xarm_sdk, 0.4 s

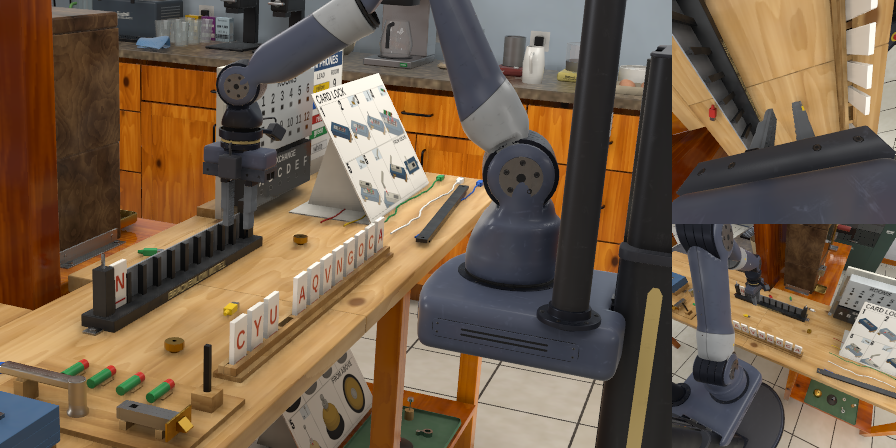R 491 111 934, 1 1 -100, -100 0 -1, 26. Base. Camera -239 1512 1389, 36 -89 -28, -92 -38 5
arm.set_servo_cartesian([491.1, 110.7, 934.4, -179.7, 0.3, -89.8])
arm.set_gripper_position(199)
base.move(0.0, 0.0, 0.0)

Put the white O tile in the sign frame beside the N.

arm.set_servo_cartesian([434.1, 23.7, 935.5, -179.9, 0.0, -89.8])
base.move(0.2, 0.1, 0.0)
